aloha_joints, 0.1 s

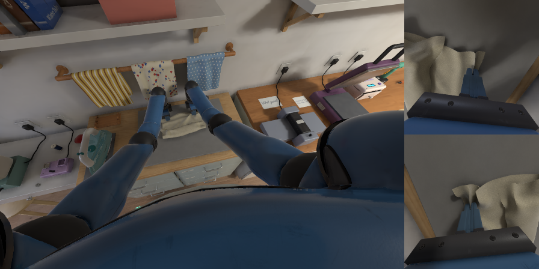R joints -12 47 38 0 -85 -83, 671 -90 879, 0 0 -100, -100 -8 0, 2. L joints -12 45 42 0 -87 -73, 665 89 879, 0 0 -100, 100 8 0, 2. Torso joints 721. Base. Camera 94 -15 1628, 47 -11 -88, -23 -97 0
[-0.214, 0.786, 0.737, -0.003, -1.520, -1.278, 0.02, -0.208, 0.821, 0.670, 0.002, -1.490, -1.445, 0.02, 0.721, 0.000, 0.000, 0.000]

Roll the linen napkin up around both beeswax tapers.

[-0.214, 0.761, 0.821, -0.004, -1.581, -1.278, 0.03, -0.208, 0.797, 0.750, 0.002, -1.544, -1.439, 0.03, 0.721, 0.000, 0.000, 0.000]
